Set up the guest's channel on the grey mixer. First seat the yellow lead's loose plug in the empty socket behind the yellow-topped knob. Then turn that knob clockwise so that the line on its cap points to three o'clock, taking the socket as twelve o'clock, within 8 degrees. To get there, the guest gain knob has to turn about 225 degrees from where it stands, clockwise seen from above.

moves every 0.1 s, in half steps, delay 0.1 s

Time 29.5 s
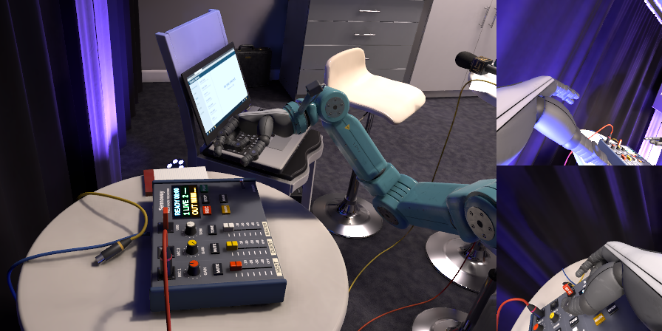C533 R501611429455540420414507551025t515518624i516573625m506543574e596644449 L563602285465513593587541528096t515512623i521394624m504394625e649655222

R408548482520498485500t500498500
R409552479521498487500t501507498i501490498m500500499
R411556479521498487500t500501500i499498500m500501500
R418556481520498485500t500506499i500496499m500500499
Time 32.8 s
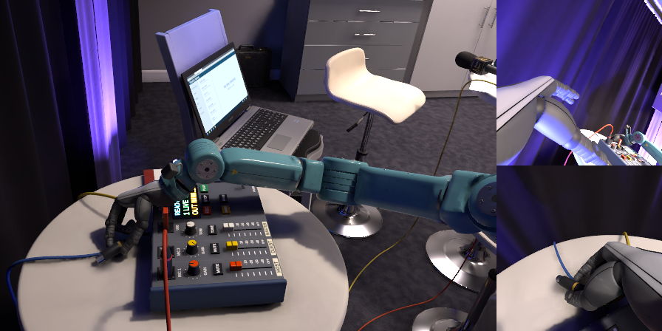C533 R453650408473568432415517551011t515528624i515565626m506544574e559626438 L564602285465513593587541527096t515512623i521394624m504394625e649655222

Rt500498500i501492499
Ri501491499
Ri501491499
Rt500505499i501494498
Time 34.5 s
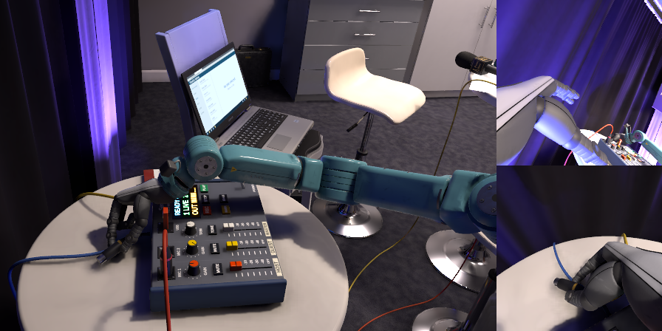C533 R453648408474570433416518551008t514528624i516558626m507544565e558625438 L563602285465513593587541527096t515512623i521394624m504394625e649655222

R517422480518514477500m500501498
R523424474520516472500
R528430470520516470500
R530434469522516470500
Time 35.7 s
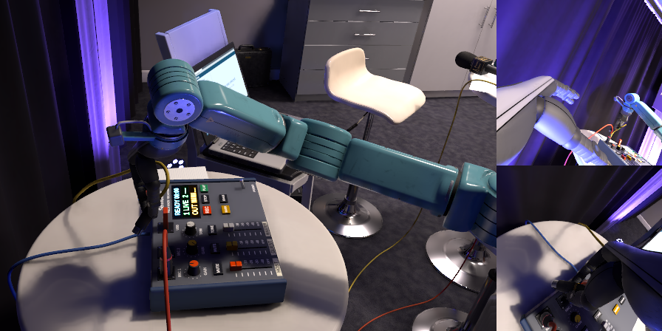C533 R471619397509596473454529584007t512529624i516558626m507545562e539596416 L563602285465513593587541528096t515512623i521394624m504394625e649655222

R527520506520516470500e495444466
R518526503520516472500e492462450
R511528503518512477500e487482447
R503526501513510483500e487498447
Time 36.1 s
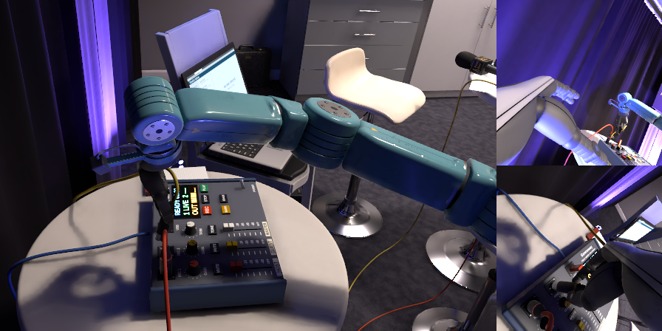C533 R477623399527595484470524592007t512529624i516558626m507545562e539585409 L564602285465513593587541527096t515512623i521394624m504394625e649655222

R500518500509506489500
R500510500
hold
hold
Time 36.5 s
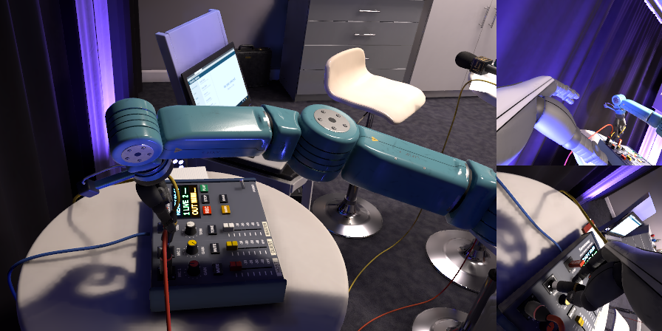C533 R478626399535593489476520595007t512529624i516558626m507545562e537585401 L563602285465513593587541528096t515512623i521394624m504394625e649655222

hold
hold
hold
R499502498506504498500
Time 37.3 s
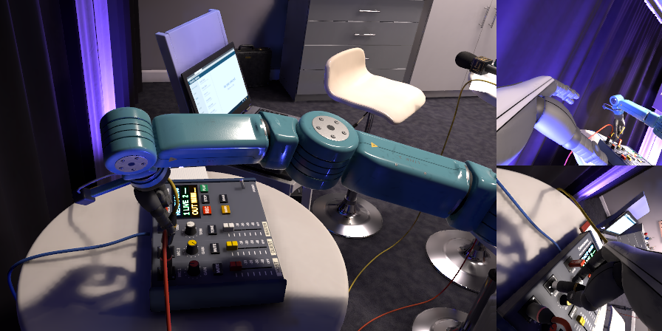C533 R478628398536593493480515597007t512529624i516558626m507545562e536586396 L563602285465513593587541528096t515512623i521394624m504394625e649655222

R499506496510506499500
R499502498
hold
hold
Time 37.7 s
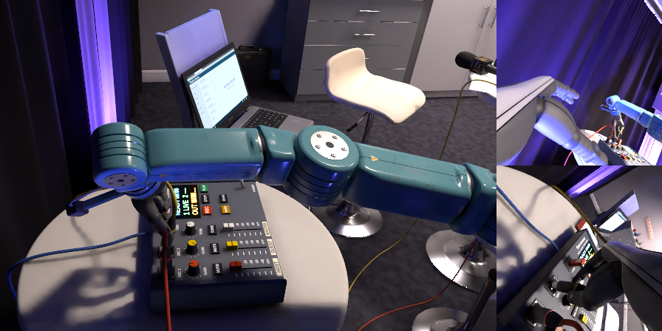C533 R477629398537593498485509598007t512529624i516558626m507545562e535588389 L563602285465513593587541527096t515512623i521394624m504394625e649655222

hold
hold
R500502500502500499500
R500504500503500497500
R499506498
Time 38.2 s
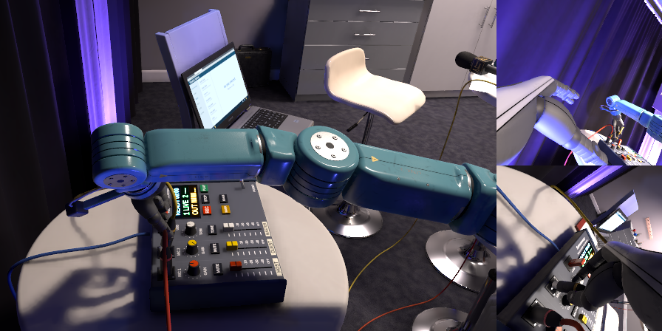C533 R478629398537593498485508598007t512529624i516558626m507545562e535588389 L563602285465513593587541527096t515512623i521394624m504394625e649655222

R502504499
R503502501
R505502503e506486523
R504504501
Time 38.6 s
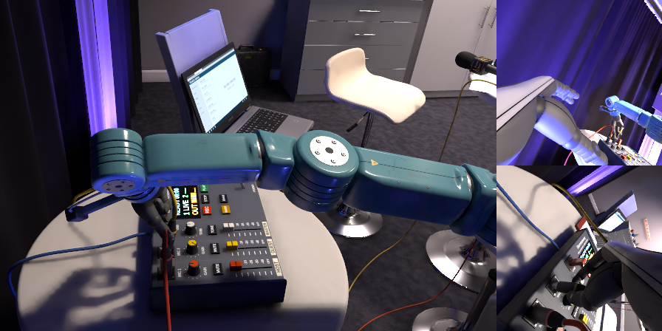C533 R478630398538592499485507599007t512529624i516557626m507545562e535589388 L564602285465513593587541527096t515512623i521394624m504394625e649655222

R505504503
R503506501
R500508500500498500500
R494508496504488494500
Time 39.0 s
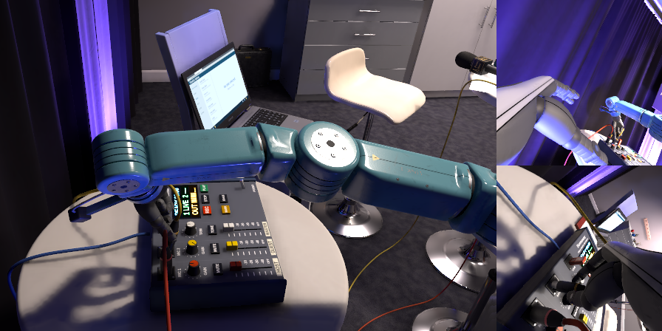C533 R479631398538592499485507599007t512529624i516557626m507545562e535587391 L564602285465513593587541527096t515512623i521394624m504394625e649655222

R487508494509478489500
R484512490510472484500
R486512490508470485500e500532437
R491512492505480490500e501520464
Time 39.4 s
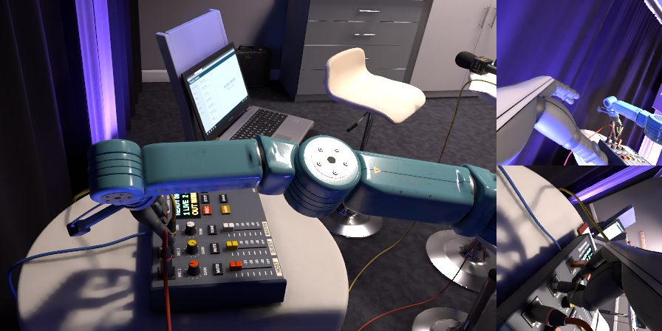C533 R477631398544590508473505596007t512530624i516558626m507545562e535591382 L564602285465513593587541528096t515512623i521394624m504394625e649655222

Re502510487
R495510497
hold
hold
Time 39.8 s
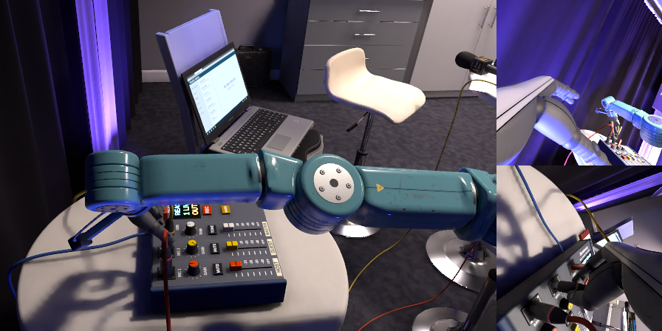C533 R477631397547587514465504594007t512530624i516558626m507545562e535593378 L564602285465513593587541528096t515512623i521394624m504394625e649655222

hold
hold
hold
hold
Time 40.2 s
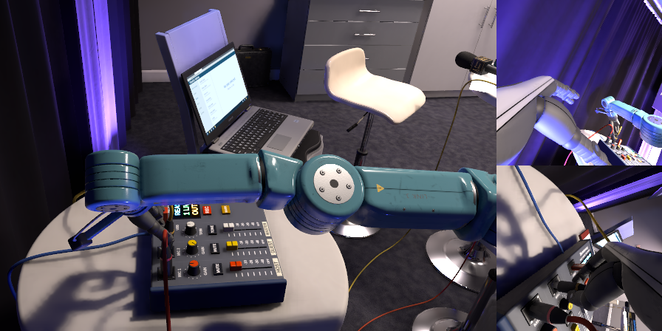C533 R477631397547587514465504594007t512530624i516558626m507545562e535593378 L564602285465513593587541528096t515512623i521394624m504394625e649655222

hold
R497510499499504503500
R498510501497508505500e499496515
R498510501496512508500e500492525
R498510501497512509500
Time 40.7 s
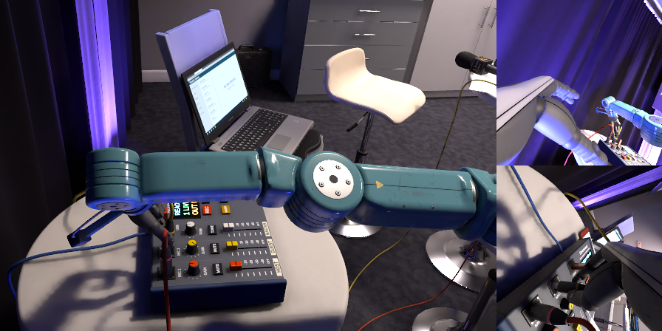C533 R477631398545589511469504595007t512530624i516558626m507545562e535592379 L564602285465513593587541527096t515512623i521394624m504394625e649655222

R500510500498512507500
R500510500498510507500
R499510498497506505500
hold
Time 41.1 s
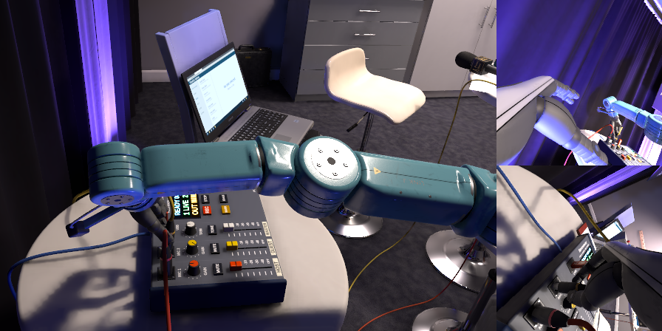C533 R477631398541591506477504597007t512530624i516558626m507545562e535590384 L564602285465513593587541528096t515512623i521394624m504394625e649655222

Rt503512497
hold
hold
R495512497t504521494i504476490m500500501
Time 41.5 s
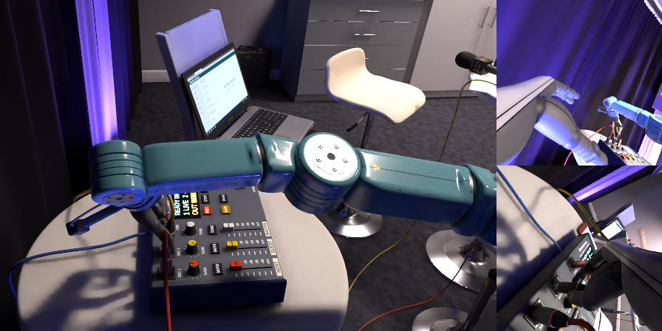C533 R477631398540591506477504597007t512530624i516558626m507545562e535589386 L564602285465513593587541527096t515512623i521394624m504394625e649655222

R494516496t506532488i507466482
R494518494t507532487i507465481
R493522492i506463480
R493524492
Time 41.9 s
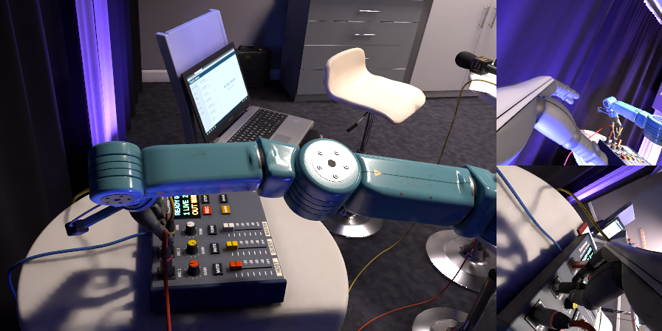C533 R477632398540591506478504597004t510532623i516558626m507545563e535591384 L564602285465513593587541527096t515512623i521394624m504394625e649655222

R496526493t508531486i507464480
R496530493
R495532491
R493532492
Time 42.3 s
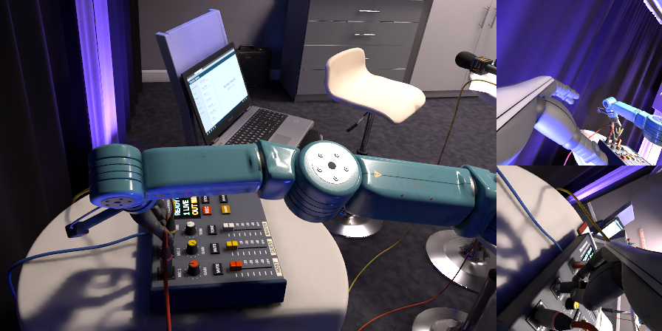C533 R477632398540592506478503597002t509536622i516560627m507545563e534591383 L564602285465513593587541527096t515512623i521394624m504394625e649655222

hold
hold
R494522489501496497500t510525490i507463481m500500499
R494516487506494500500t509522492i506465483
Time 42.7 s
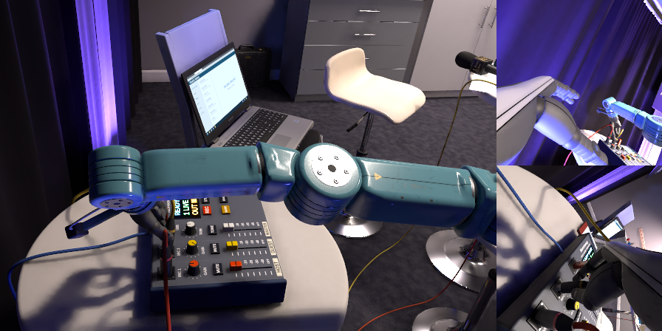C533 R477633398540592506478503597002t508537621i516561627m507545563e534592382 L564602285465513593587541528096t515512623i521394624m504394625e649655222

R493512485509494501500t509520493i506467485
R493510485509492501500t509519494i506468486
R493510485509492501500t508519494i505470487
R494512487509494501500t508518494
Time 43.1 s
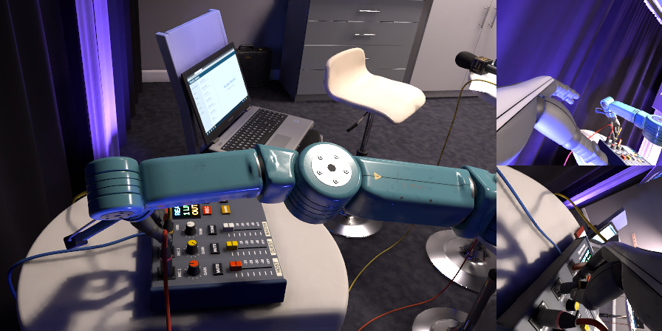C533 R476632397539591515474495597003t509535622i515561627m507545562e535591382 L564602285465513593587541527096t515512623i521394624m504394625e649655222

Ri505471488
Rt507518494
R497512497500498500500
hold
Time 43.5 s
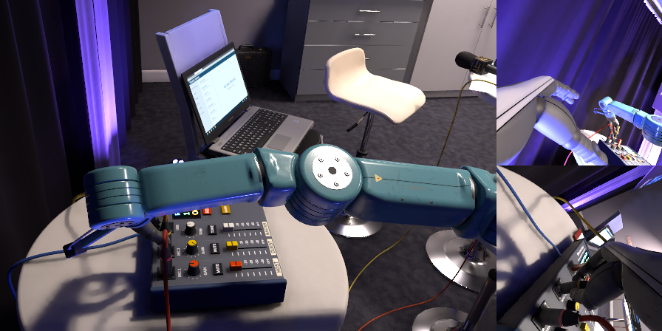C533 R476632396538591518473492596003t510535622i516561627m507545562e535591381 L564602285465513593587541527096t515512623i521394624m504394625e649655222

hold
hold
R496514495501502502500t507522492i505468485
R498514492503504503500t507523491i505467484
R498516492505506503500t508524491i506465484
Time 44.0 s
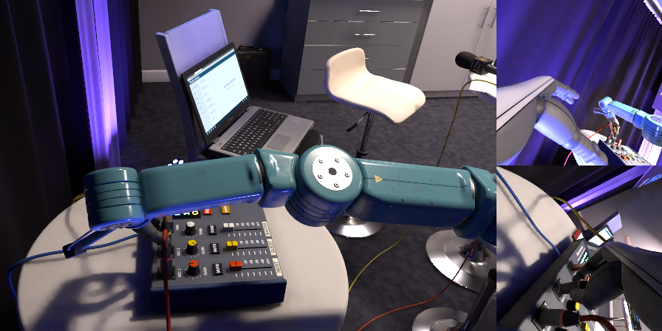C533 R476632396537591519475490596003t510535622i516561627m507545562e535591381 L564602285465513593587541527096t515512623i521394624m504394625e649655222

R499518492505506503500
R499520492505504503500
R498522492
R496522495500500500500
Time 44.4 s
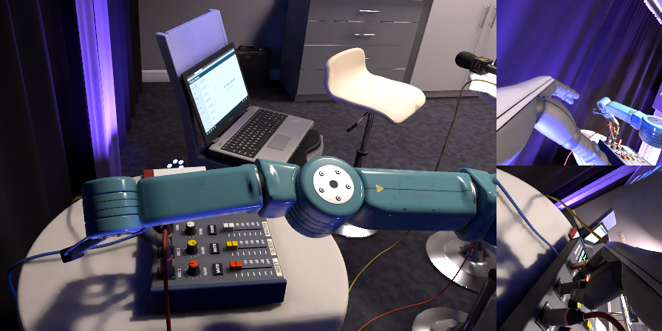C533 R476632395536591522479485597002t509536622i515561627m507545562e535594377 L564602285465513593587541527096t515512623i521394624m504394625e649655222

R496520495
hold
hold
hold
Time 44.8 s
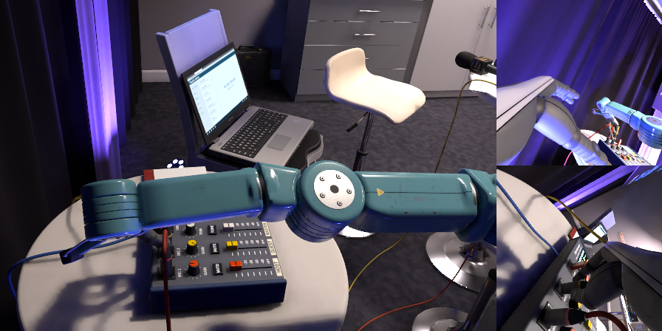C533 R476633395536591522479485597002t509536622i515561627m507545562e535595376 L564602285465513593587541527096t515512623i521394624m504394625e649655222

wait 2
R496524495t509527489i508461481
R496528495t509529487i508459479
R496530495t510529487
R496534495t510529487
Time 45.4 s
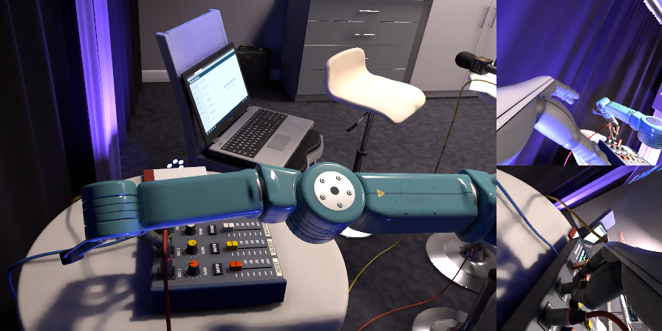C533 R476633395536591522479485597002t508537622i515561627m507545562e535595375 L564602285465513593587541527096t515512623i521394624m504394625e649655222

R496536493i508458478
R496538493
hold
hold
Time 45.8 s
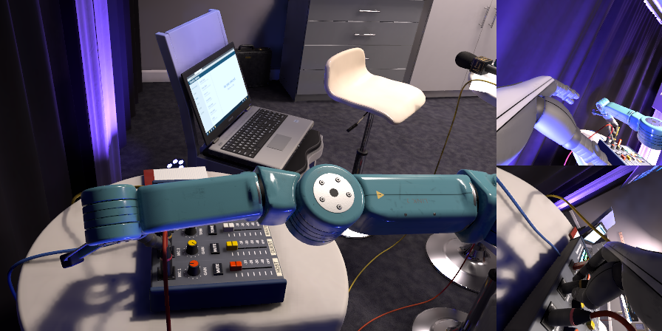C533 R476634395535591522480484597001t508538621i515562628m507545562e535596375 L564602285465513593587541528096t515512623i521394624m504394625e649655222

hold
hold
hold
hold
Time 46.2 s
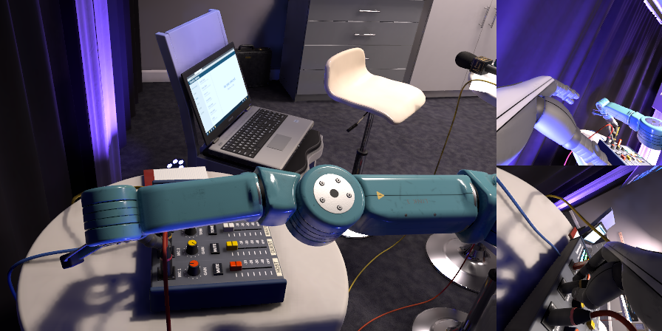C533 R476634395535591523480484597001t508538621i515562628m507545562e535596375 L564602285465513593587541528096t515512623i521394624m504394625e649655222

hold
hold
R497516499493498498500
R497504503489498497500t510523491i507462482
R497500505489500497500t509520493i506465485
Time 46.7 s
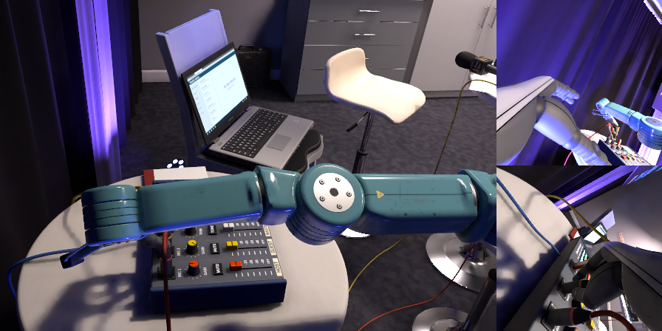C533 R476634395535591522479485597001t508538622i516562628m507545562e535595377 L564602285465513593587541528096t515512623i521394624m504394625e649655222

R499496503491500499500t508519494i505469487
Rt508519494i505471488
Rt507519494i504472489
R499500498t507519494i504474490
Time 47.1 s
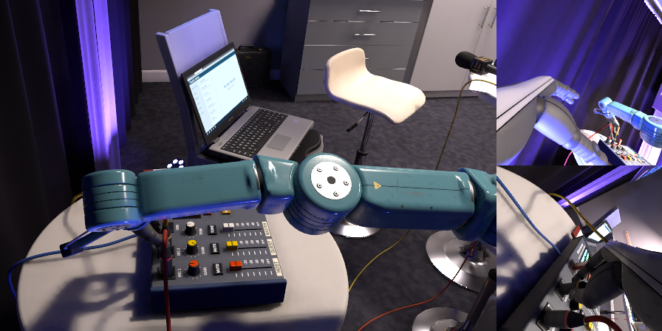C533 R475633396537591517479490597004t510534624i516559627m507545562e535593379 L564602285465513593587541527096t515512623i521394624m504394625e649655222

Rt506518494
R499500498t506518495
Rt506517495i504475491
hold
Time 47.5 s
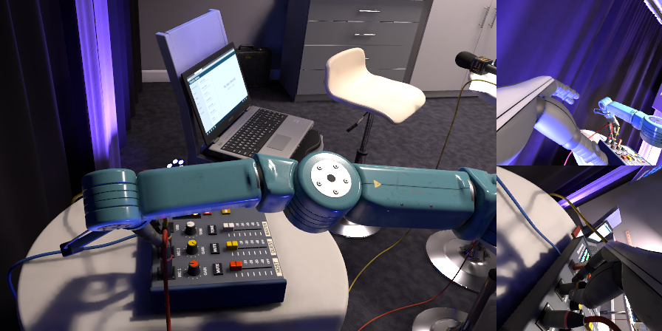C533 R475633396537592517479491597004t510533624i516559627m507545562e535593379 L564602285465513593587541527096t515512623i521394624m504394625e649655222

R499500498497500499500t506516495i504478492m500500501
R499500498493500498500t506509498i502488496m500500502
R499500498491498499500t505500500i500503499m500499506
R500502500491498499500t504496500i498507498m500497509
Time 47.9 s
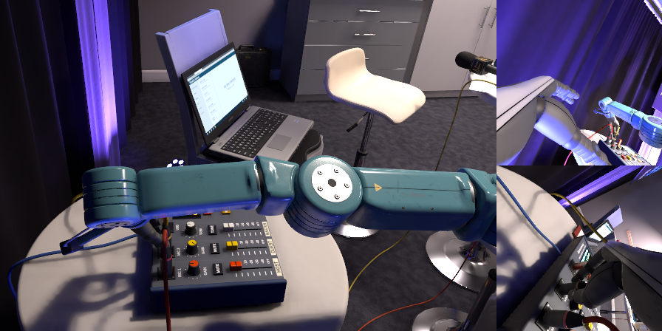C533 R476633396537592515479493598004t511533624i517559627m507545563e535594378 L564602285465513593587541527096t515512623i521394624m504394625e649655222

R502500499491500499500t503495500m500499506
R502500499i499504498m499500504
Rt500498500i500501499m499500505
Rm499501506
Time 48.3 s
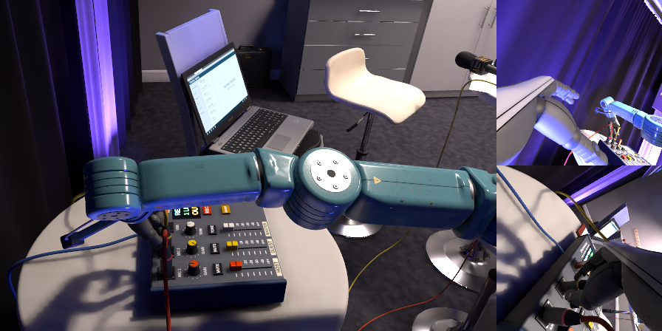C533 R476633396538592510478498598011t515529624i515566625m506543571e535592380 L564602285465513593587541527096t515512623i521394624m504394625e649655222

Rm500501505
hold
hold
hold
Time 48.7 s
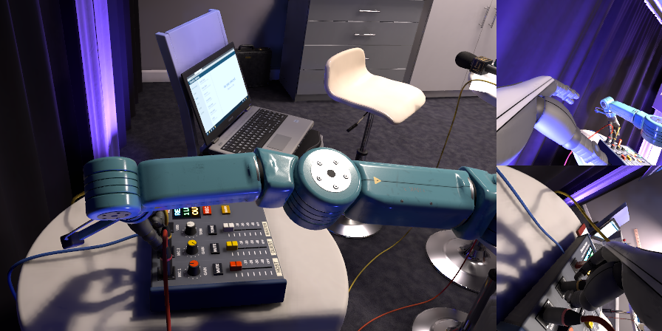C533 R476633395538592510478498598012t515528624i515566625m506543577e535592380 L564602285465513593587541527096t515512623i521394624m504394625e649655222

R487494500499494504500
R476484497497488509500m500501500
R475470489496484512500m500500499
R481458481492480515500
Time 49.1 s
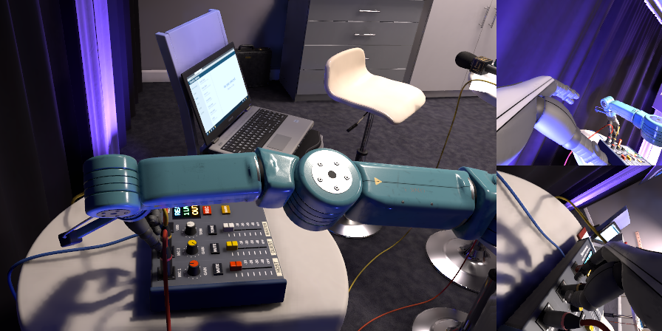C533 R473632395535593511475498597012t515528624i515566625m506544577e535591380 L563602285465513593587541527096t515512623i521394624m504394625e649655222

R491442471492476520500m500500498
R501430466492474521500m500500498e521426571 Le500498500
R515430463492472520500
R528438470490472520500
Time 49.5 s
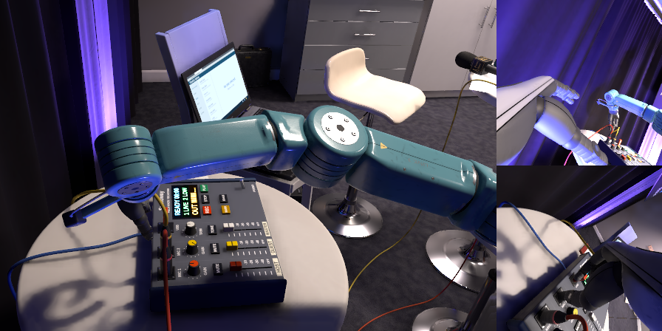C533 R470620390520597511459498591012t515528624i515566625m506544575e537579392 L563602285465513593587541527096t515512623i521394624m504394625e649655222

R544452481490472520500
R558466490490472520500
R571482500492472520500
R579494510492472520500
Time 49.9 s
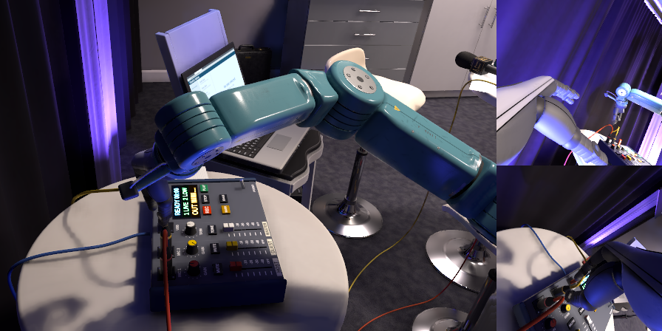C533 R478610385503600507442496581012t515528624i515566625m506544575e545570411 L564602285465513593587541527096t515512623i521394624m504394625e649655222

R579512522492472520500
R572528533491474518500
R543550543494480513500
R512566549497490505500
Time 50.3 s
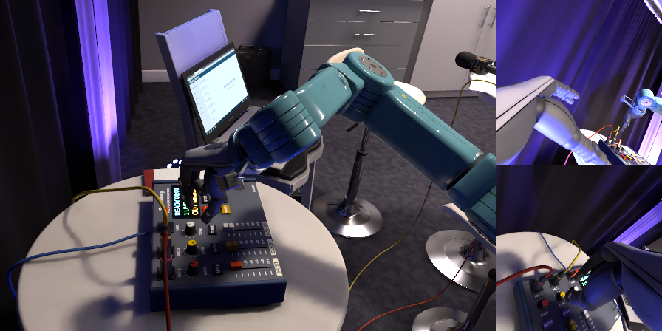C533 R493611389487599500428491569012t515528624i515566625m506544575e556575434 L564602285465513593587541527096t515512623i521394624m504394625e649655222

R490572545500496500500
R480568536
R478556522
R478544509
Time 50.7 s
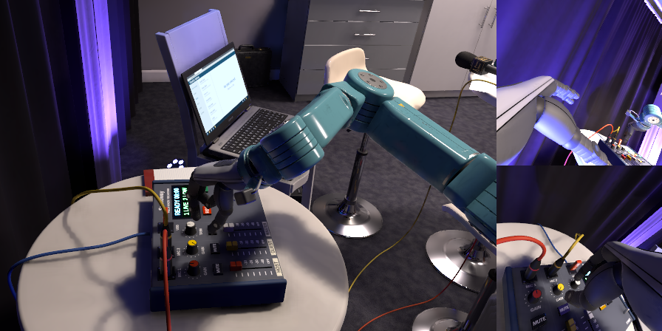C533 R493625398484599498425490565012t515528624i515566625m506544575e561585443 L564602285465513593587541527096t515512623i521394624m504394625e649655222

R485526501
hold
hold
hold
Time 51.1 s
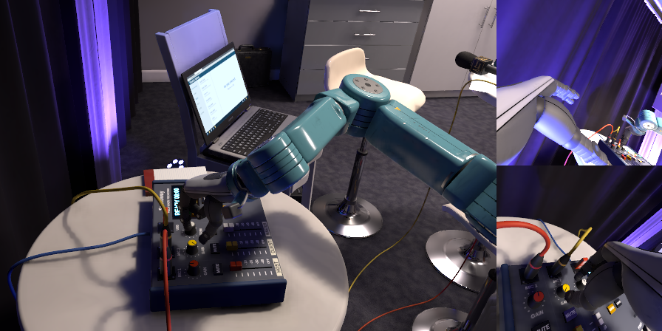C533 R490631399485599498425490565012t515528624i515566625m506544575e560587443 L564602285465513593587541527096t515512623i521394624m504394625e649655222

hold
R497514497
R492530496498500501500e497502499
R492534496e497498497
R495526497e497502499
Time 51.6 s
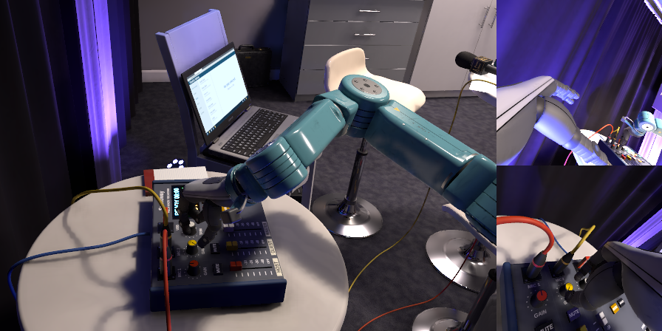C533 R489634399485599498425490565012t515528624i515566625m506544575e560587443 L564602285465513593587541527096t515512623i521394624m504394625e649655222

R497514499
hold
hold
hold
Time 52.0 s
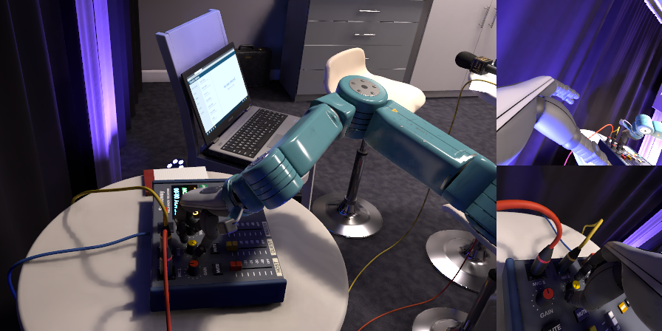C533 R489637398484599497425490565012t515528624i515566625m506544575e559588442 L564602285465513593587541527096t515512623i521394624m504394625e649655222

Rt500504500i500498500
hold
Rt500504500i500498500
Rt500499500i500497501
hold
Ri500496500
Ri501494500
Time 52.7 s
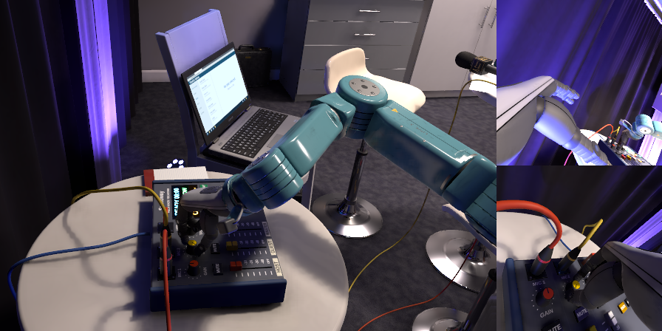C533 R489637398484599497425490565008t515529624i515561626m506544575e559588442 L563602285465513593587541527096t515512623i521394624m504394625e649655222

Rt500503500i500496499
Rt501510498i502490497m500500498
Rt501516495i502484493m500500497
Rt501518494i503482493m500500497
Rt501518494i503481493m500500497
Rm500500497
Rm500500497
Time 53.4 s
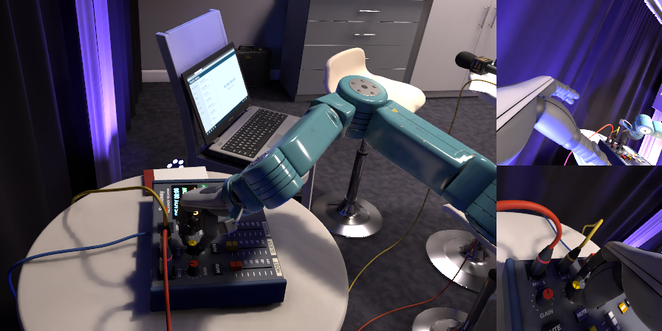C533 R488637398484599497425490565005t515532624i516559625m506544571e559588442 L563602285465513593587541527096t515512623i521394624m504394625e649655222

Rm500500497
R502500499500502500500
R502500499497520499500m500500497
R500500500493544498500
R500500500489574497500m500500497
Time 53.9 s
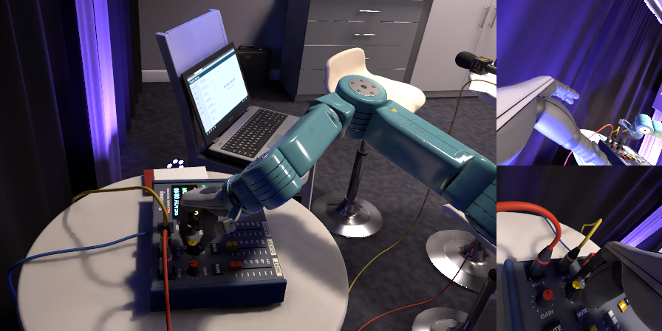C533 R489637399484599497428491569005t515532624i516559626m506544567e558587441 L563602285465513593587541527096t515512623i521394624m504394625e649655222

R500500500485596499500
R500500500484606497500i503482493m500500497e450480426
R501500497484608497500
R501500497482608497500
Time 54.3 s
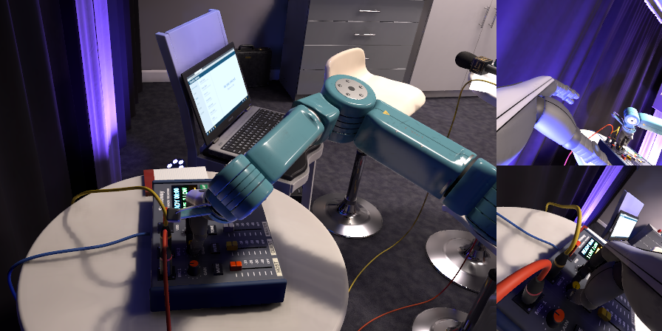C533 R488637399484599497483500599005t514532624i516559625m507545564e549583429 L563602285465513593587541528096t515512623i521394624m504394625e649655222

R501500497482606497500e471494438
R499500498482606497500t504518494m500501500
R499500496482608497500
R499500496480608498500e482514464
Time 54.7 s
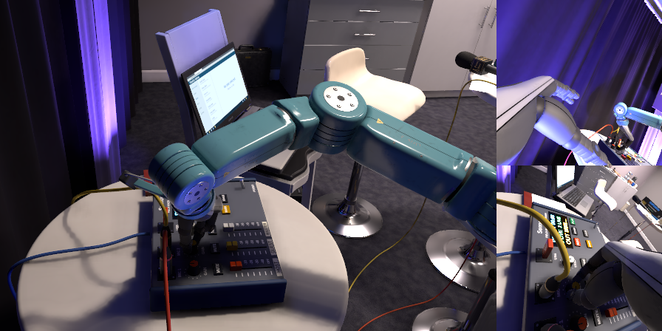C533 R489637399485599498557511581005t513531624i516558625m507545563e542582416 L564602285465513593587541528096t515512623i521394624m504394625e649655222

R497500497481606500500
R496500495483606499500e495510485
R495500497481608500500
R493500498481608500500t504520493i503484494
